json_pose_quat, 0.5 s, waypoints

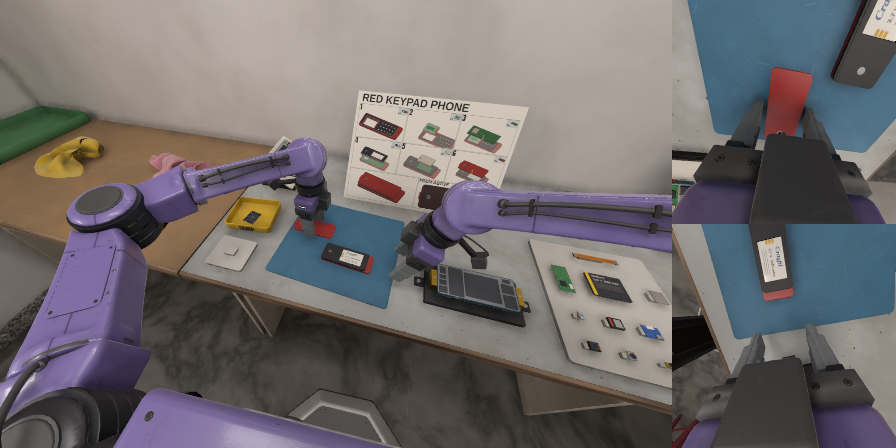R 439 -70 52, 5 34 -94, 99 -15 -1, 60. L 545 157 17, 0 0 -100, -99 15 0, 58. Base. Head 11 48. Camera 128 15 504, 65 13 -75, 19 -98 0
{"right": {"position": [0.439, -0.070, 0.052], "rotation": [0.114, -0.748, -0.640, -0.129], "gripper": 0.060}, "left": {"position": [0.545, 0.157, 0.017], "rotation": [0.001, 0.653, -0.757, 0.000], "gripper": 0.058}, "base": [0.000, 0.000, 0.000], "head": [0.191, 0.841]}

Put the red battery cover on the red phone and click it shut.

{"left": {"position": [0.544, 0.156, 0.015], "rotation": [0.001, 0.653, -0.758, 0.000], "gripper": 0.018}, "head": [0.188, 0.839]}
